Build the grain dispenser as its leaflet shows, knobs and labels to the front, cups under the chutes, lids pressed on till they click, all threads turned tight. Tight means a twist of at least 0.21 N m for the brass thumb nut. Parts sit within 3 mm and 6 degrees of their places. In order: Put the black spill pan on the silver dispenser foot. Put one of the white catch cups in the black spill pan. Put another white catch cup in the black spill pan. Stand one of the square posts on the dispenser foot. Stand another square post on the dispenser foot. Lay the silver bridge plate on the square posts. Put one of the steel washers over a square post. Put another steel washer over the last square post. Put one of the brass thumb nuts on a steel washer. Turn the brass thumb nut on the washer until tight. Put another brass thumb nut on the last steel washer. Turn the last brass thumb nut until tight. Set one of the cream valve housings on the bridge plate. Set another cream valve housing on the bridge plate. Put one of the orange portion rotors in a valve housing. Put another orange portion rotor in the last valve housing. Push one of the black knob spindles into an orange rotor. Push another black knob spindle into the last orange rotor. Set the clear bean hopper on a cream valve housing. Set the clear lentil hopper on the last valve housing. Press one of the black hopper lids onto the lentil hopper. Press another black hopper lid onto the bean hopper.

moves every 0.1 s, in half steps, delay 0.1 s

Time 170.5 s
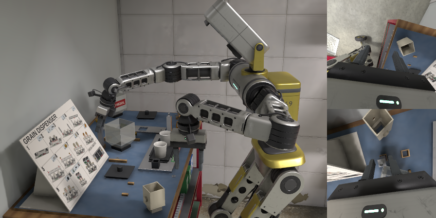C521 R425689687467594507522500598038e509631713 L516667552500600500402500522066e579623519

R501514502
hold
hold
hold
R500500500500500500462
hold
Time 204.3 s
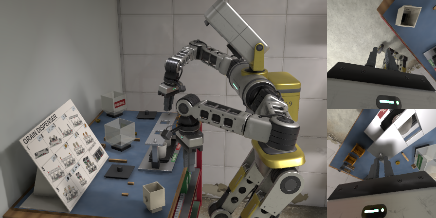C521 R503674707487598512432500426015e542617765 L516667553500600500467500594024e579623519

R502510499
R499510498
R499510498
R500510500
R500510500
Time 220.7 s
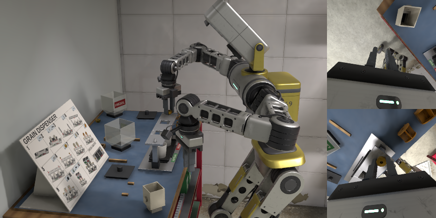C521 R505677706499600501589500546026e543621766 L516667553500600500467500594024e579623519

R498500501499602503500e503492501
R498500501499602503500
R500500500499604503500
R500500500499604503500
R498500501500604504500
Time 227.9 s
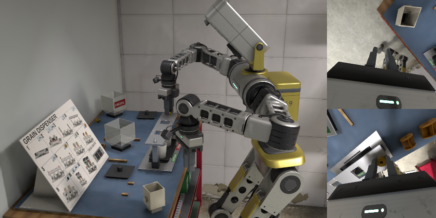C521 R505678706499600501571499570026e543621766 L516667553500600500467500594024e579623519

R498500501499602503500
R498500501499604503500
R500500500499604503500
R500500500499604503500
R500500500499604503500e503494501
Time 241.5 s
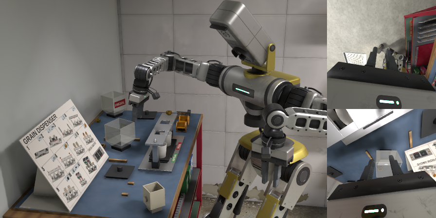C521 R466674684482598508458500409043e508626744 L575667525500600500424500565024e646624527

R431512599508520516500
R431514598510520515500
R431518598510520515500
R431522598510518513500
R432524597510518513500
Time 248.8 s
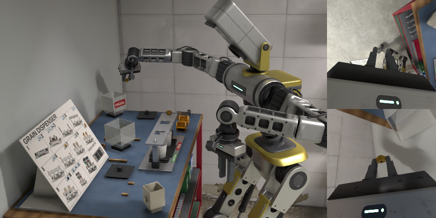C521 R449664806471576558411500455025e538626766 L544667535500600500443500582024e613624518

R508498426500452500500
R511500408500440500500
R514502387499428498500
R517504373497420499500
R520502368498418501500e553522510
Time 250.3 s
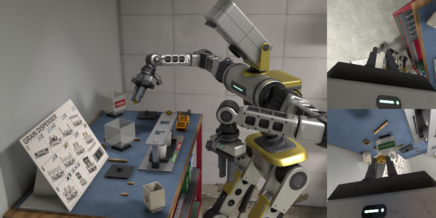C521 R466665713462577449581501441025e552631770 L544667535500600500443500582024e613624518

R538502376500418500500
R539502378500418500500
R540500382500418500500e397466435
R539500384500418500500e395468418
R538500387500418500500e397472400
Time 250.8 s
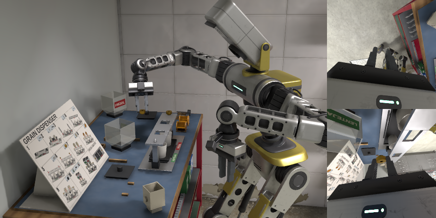C521 R477665675515577438597500524025e520621754 L544667535500600500443500582024e613624518

R538504387500418500500
R535502392498420501500
R533500402498428501500
R528500416500438500500
R520502436500452500500
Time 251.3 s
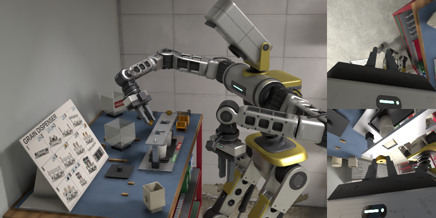C521 R486666646553576464556500583025e499619721 L544667535500600500443500582024e613624518

R515504451498462501500
R512510459498468501500e487502428
R511516461501472502500e490504431
R509522473501480502500e493510449
R505526485500488500500e497514471
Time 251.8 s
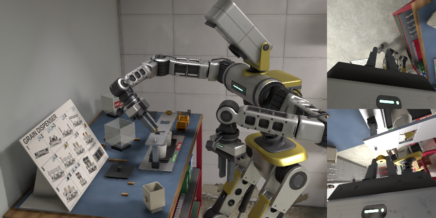C521 R490669634562577484525500597025e495621702 L544667535500600500443500582024e613623518

R500518496e499506487
hold
hold
hold
R500500500
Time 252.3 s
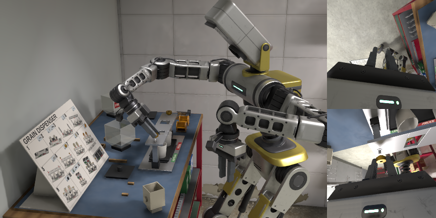C521 R490672632563576486522500598025e495622700 L544667535500600500443500582024e613624518

R500504500
R500506500
R500508500
R500510500
R500510500
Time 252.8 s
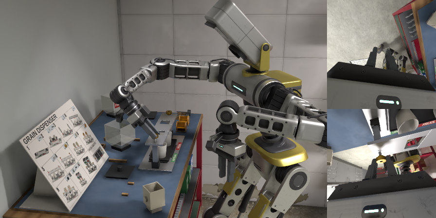C521 R490673632563577486522500598025e495623700 L544667535500600500443500582024e613624518

R500508500
R500508500
R500508500
hold
R500502500
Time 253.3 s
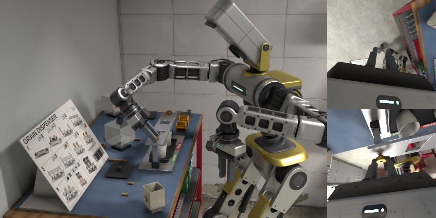C521 R490675633563576486522500598025e495624700 L544667535500600500443500582024e613624518

hold
hold
R500500500500500500517
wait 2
R500498500501500502500
R500500500502500512500
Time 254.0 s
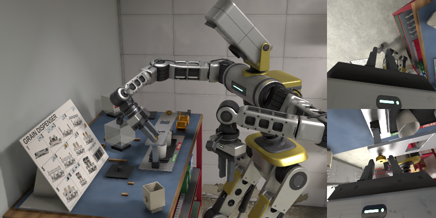C521 R490675633563577486522500598042e495624700 L544667535500600500443500582024e613624518

R500504500504500526500
R498504501507500534500
R496502501508500538500
R496502500509500539500
R498502501509500539500
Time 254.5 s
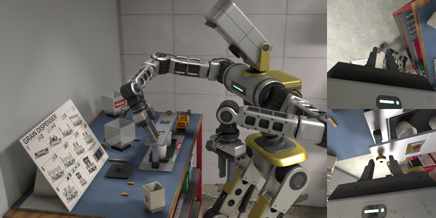C521 R489676633536593492522500598042e496615703 L544667535500600500443500582024e613624518

R498502501507500540500
R496502500507500540500
R496500500507500536500
R496500501507500529500e509466490
R498500501504500516500
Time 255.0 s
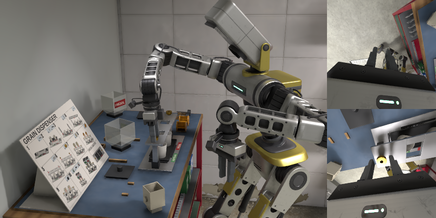C521 R489677633505600499522500598042e498607703 L544667535500600500443500582024e613624518

R500500500500500506460
R500500500500500500460
R500498500500500500470
hold
hold
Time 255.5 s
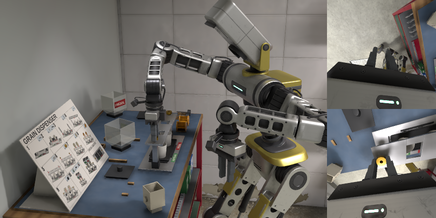C521 R488677633499600500522500598025e499605702 L544667535500600500443500582024e613624518

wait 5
R500498500500544500500
R500498500500586500500
R500498500500600500500e506480493
R500498500500602500500
R500498500500604500500
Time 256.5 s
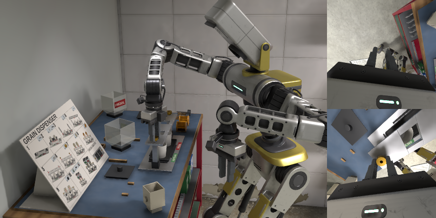C521 R488677633500600500574500568025e500601701 L544667535500600500443500582024e613623518

R500498500500602500500e508482493
R500498500500602500500
R500498500500602500500
R500498500500602500500e512476491
R500498500500604500500
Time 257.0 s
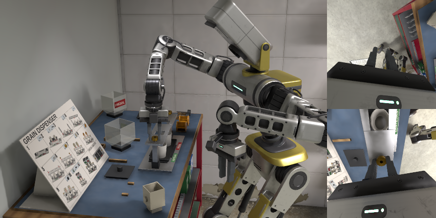C521 R488677633500600500599500487025e501598699 L544667535500600500443500582024e613624518

R500498500500604500500
R500498500500602500500
R500498500500602500500e514472486
R500498500500602500500e508484493
R500498500500602500500
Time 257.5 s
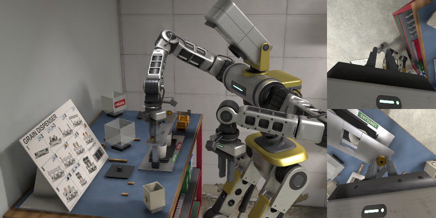C521 R488677633500600500535500406025e504591696 L544667535500600500443500582024e613623518

R500498500500602500500e501500502
R500498500501602502500e499502503
R500498500500604500500e498504505
R500498500500604500500
R500498500500602500500e501498502
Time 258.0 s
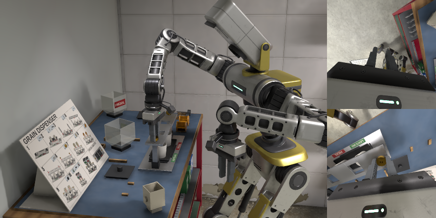C521 R488677633500600500451500413025e504591696 L544667535500600500443500582024e613624518

R500498500500602500500
R500498500500596500500
R500498500500560500500
hold
R500498500
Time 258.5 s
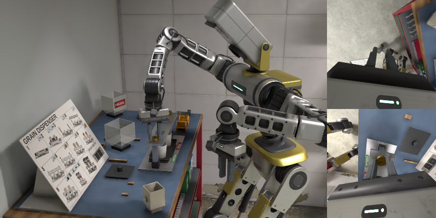C521 R488677633500600500402500479025e506589695 L544667535500600500443500582024e613624518

hold
R500498500501500502510
hold
R500498500500500500500
hold
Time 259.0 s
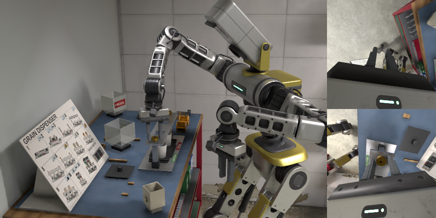C521 R488676633500600500402500479035e506588694 L544667535500600500443500582024e613623518

R500502500500494500500
R500500500500456500500
R502500499500416500500
R500500500500400500500
R500500500500398500500
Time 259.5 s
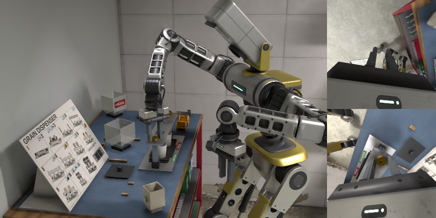C521 R488677633500600500419500441035e505591696 L544667535500600500443500582024e613624518

R500500500500398500500
R500502500500396500500
R500500500500396500500
R500500500500398500500
R500500500501398502500
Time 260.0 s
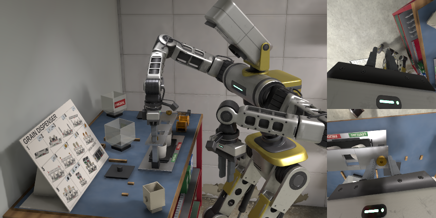C521 R488676633500600500504500400035e501598700 L544667535500600500443500582024e613624518

R500500500501396502500e495514504
R502500499500396500500
R500500500500398500500
R498500501500398500500
R500500500502396499500e495512504
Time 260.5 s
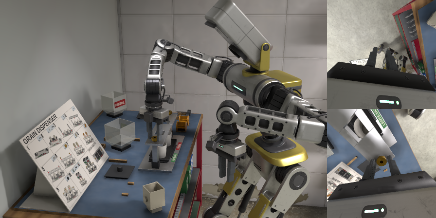C521 R488677633500600500585500447035e499603702 L544667535500600500443500582024e613624518

R500500500500396500500
R502502499500396500500
R501502502500396500500
R500500500500398500500
R500500500500398500500e498508501
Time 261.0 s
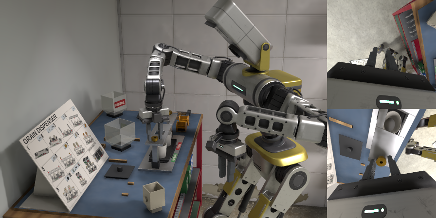C521 R488677633500600500586500550035e498608703 L544667535500600500443500582024e613623518

R500500500500396500500
R500498500500396500500
R500500500500396500500
R500502500500396500500
R500500500500398500500e498508501
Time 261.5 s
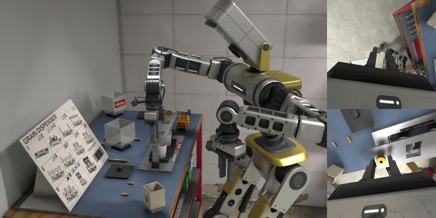C521 R488677633500600500506500600035e497612704 L544667535500600500443500582024e613624518

R500500500500398500500
R500500500501396502500
R500500500501396502500
R500500500500404500500e499504498
R500500500502440499500
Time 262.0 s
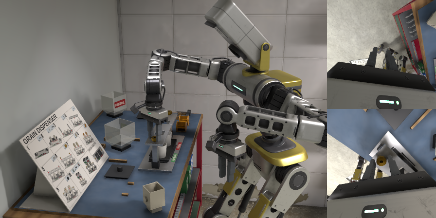C521 R488677633500600500422500562035e496614704 L544667535500600500443500582024e613624518

hold
R500500500500498500500
R500500500500500500486
hold
hold
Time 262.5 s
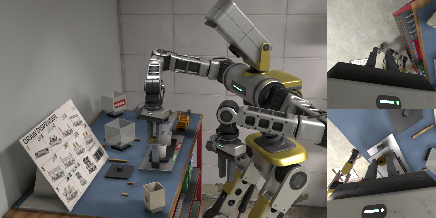C521 R488677633500600500416500554026e496614704 L544667535500600500443500582024e613624518

hold
R500500500500508500494
R500500500500544500500
R500500500500582500500
R500500500500600500500
R500500500498604501500
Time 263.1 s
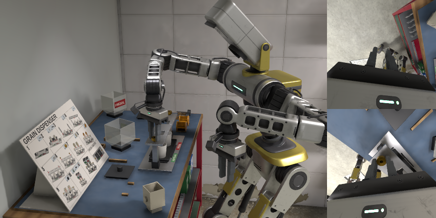C521 R488677633500600500438500578026e496613704 L544667535500600500443500582024e613624518

R500500500498604501500e503484497
R500500500500604500500
R500502500500604500500
R500502500500602500500
R500502500500602500500
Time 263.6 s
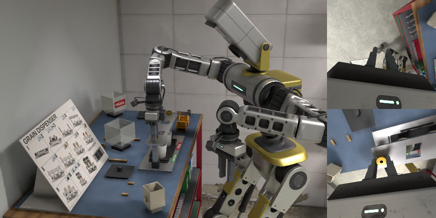C521 R488677633500600500540500592026e497610703 L544667535500600500443500582024e613624518

R500502500500604500500e504484500
R500502500500604500500
R500502500500604500500
R500502500500604500500
R500502500500604500500e505482496
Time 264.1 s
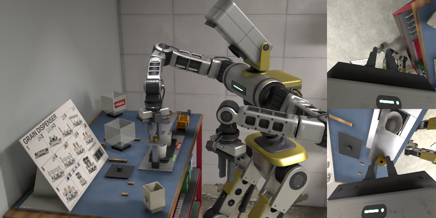C521 R488677633500600500598500518026e498606702 L544667535500600500443500582024e613624518

R500502500500604500500
R501502502500602500500
R501502502500602500500
R500502500500604500500
R500502500500604500500e509478490
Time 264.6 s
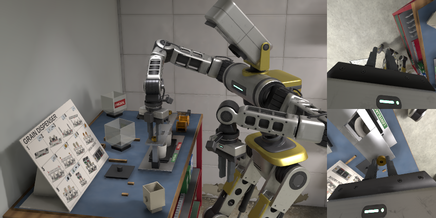C521 R488677633500600500570500428026e499602702 L544667535500600500443500582024e613623518

R500502500500604500500
R500502500502604499500
R500502500502602499500
R500502500500602500500
R500502500500604500500
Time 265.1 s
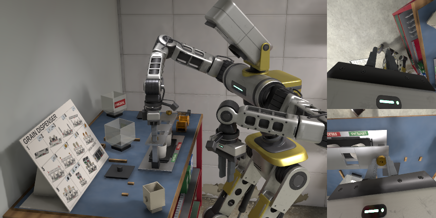C521 R488677633500600500479500402026e502597699 L544667535500600500443500582024e613624518

R500502500500604500500e513474484
R502502499500604500500
R502502499500604500500
R500502500500596500500
R500502500500560500500
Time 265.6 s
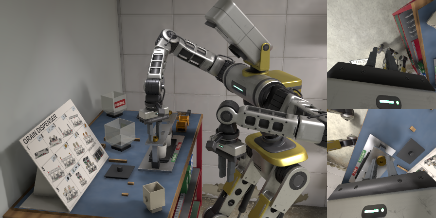C521 R488677633500600500411499455026e505591696 L544667535500600500443500582024e613624518

hold
hold
hold
R500502500500500500510
hold
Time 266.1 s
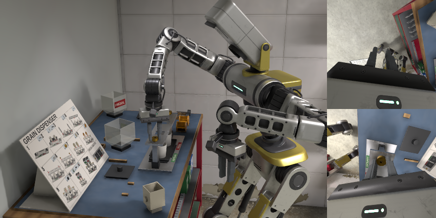C521 R488677633500600500402500480034e506589695 L544667535500600500443500582024e613624518

R500500500500498500500
hold
R499500498500476500500
R499500498500434500500
R500500500500406500500
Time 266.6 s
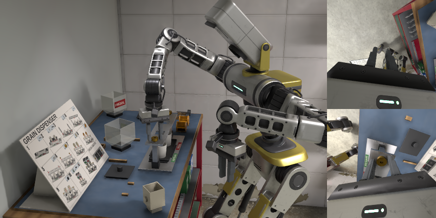C521 R488677633500600500409500458036e504591696 L544667535500600500443500582024e613624518

R500500500500398500500
R500500500500396500500
R500500500500396500500
R500500500500398500500
R500500500500398500500e493514505
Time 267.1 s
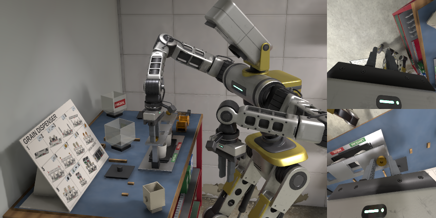C521 R488677633500600500484500401036e501598700 L544667535500600500443500582024e613624518

R500500500500396500500
R500500500500396500500
R500500500500398500500
R500500500500398500500
R500500500500396500500
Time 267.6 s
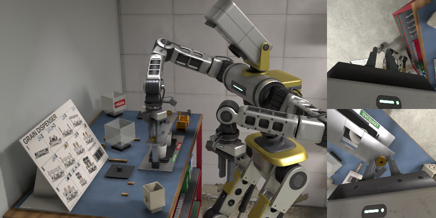C521 R488677633500600500566500425036e499602701 L544667535500600500443500582024e613624518

R500500500500396500500e496512506
R500502500500396500500
R500500500500396500500
R500500500500398500500
R500500500500398500500e497510503
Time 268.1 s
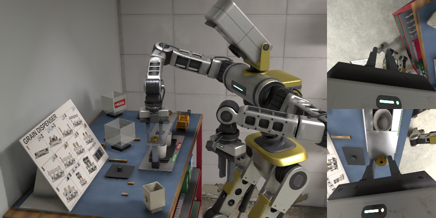C521 R488677633500600500599500514036e498606702 L544667535500600500443500582024e613623518

R500500500500396500500
R500500500500396500500
R500502500500398500500
R500500500500398500500e499508503
R500500500500396500500
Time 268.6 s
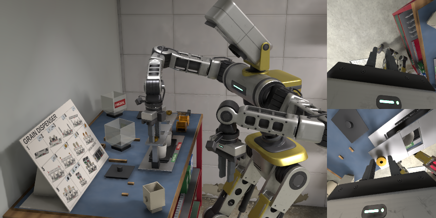C521 R488677633500600500535500594036e497610704 L544667535500600500443500582024e613624518

R500500500500396500500
R500500500500396500500
R500500500500396500500
R500500500500396500500e499502498
R500500500502398499500
